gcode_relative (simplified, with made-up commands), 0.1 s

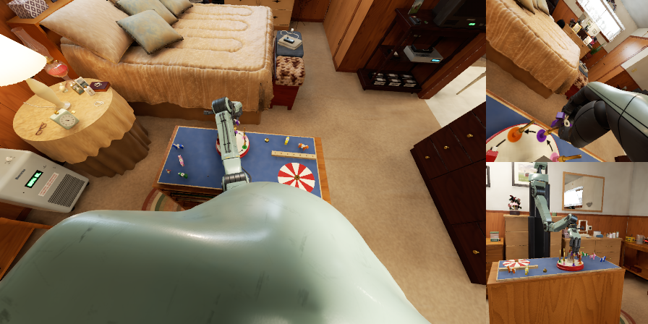R 677 312 919, 9 -12 -99, 99 15 7, 11, tips 19 40 149, 31 70 151, 8 72 150, -14 51 68. Base. Head 21 62. Camera 70 24 1636, 45 17 -88, 37 -93 0

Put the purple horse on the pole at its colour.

G91 G1 X0.2 Y0.2 Z-9.0 A0.0 B0.0 C0.0 S0.0
